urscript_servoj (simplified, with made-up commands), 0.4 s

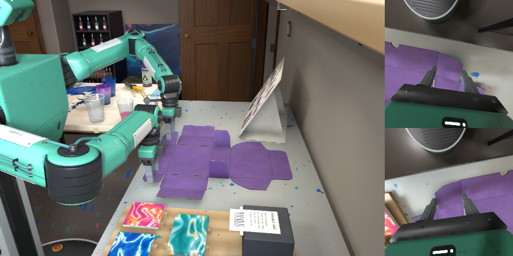R joints 88 23 -94 109 -94 82 -93, 494 -9 30, 1 6 -100, 0 100 6, 63. L joints 111 59 -123 119 95 -70 55, 496 289 33, -1 -6 -100, 1 100 -6, 62. Torso joints 575. Base. Camera 748 -880 598, -12 90 -41, 99 13 -2
right: servoj([1.5314, 0.4030, -1.6479, 1.9069, -1.6421, 1.4388, -1.6290])
right: rq_move(110)
left: servoj([1.9380, 1.0238, -2.1399, 2.0695, 1.6567, -1.2182, 0.9647])
left: rq_move(111)
set_torso([0.575])
set_base([0.000, 0.000, 0.0000])

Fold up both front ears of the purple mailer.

right: servoj([1.5174, 0.4424, -1.6409, 1.9308, -1.6509, 1.4149, -1.6478])
right: rq_move(117)
left: servoj([1.9220, 1.0612, -2.1300, 2.0629, 1.6612, -1.2082, 0.9207])
left: rq_move(117)
set_base([0.000, 0.000, -0.0001])
